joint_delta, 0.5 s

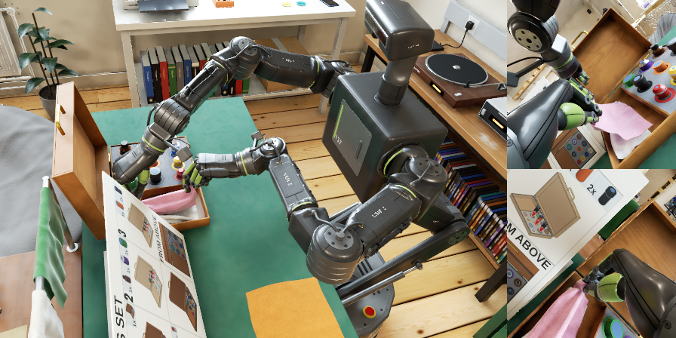R joints 109 5 -112 56 93 -49 40, 671 22 887, 7 5 -100, 96 28 8, 0, tips 14 41 126, 25 49 125, 5 48 126, -10 43 56, -22 42 51. L joints 93 29 -92 120 22 -81 80, 532 18 892, 56 0 -83, -80 26 -54, 0, tips 15 -45 125, 26 -50 126, 6 -52 128, -10 -42 56, -22 -42 51. Torso joints 237. Base. Camera 649 715 1635, -27 -67 -69, -95 30 8

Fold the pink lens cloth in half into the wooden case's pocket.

R495484470504498534546500t502518494i497492497m500493496r500500500l500500500 L478528485516463514507500t502483494i495510497m500511494r500500500l500500500 T499
